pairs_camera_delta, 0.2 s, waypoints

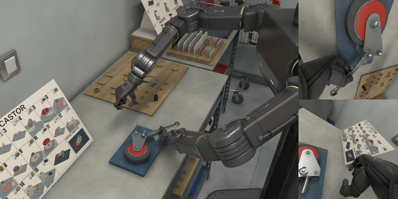R -94 34 1265, 0 79 61, -88 29 -38, 15, tips 14 20 91, 14 59 91, 5 36 62, -9 34 56, -18 33 50. L 49 119 1281, -30 -58 76, 0 -79 -61, 0, tips 12 -35 103, 19 -47 105, 6 -47 104, -9 -36 47, -18 -35 43. Base. Camera 938, 0 -79 -61

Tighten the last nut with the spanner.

R: grip=+1 thumb thumb_x=-1 thumb_y=+0 thumb_z=+0 index index_x=+0 index_y=+0 index_z=+0 middle middle_x=+0 middle_y=+0 middle_z=+0 ring ring_x=+0 ring_y=+0 ring_z=+0 little little_x=+0 little_y=+0 little_z=+0 | L: position x=+3 y=+6 z=-6 rotation rx=+0.0 ry=+5.2 rz=+3.9 grip=+1 thumb thumb_x=+1 thumb_y=-13 thumb_z=-5 index index_x=-1 index_y=+8 index_z=-3 middle middle_x=-1 middle_y=+6 middle_z=-3 ring ring_x=+0 ring_y=+0 ring_z=+0 little little_x=+0 little_y=+0 little_z=+0 | base forward=+0 left=+0 turn_left=+0.0
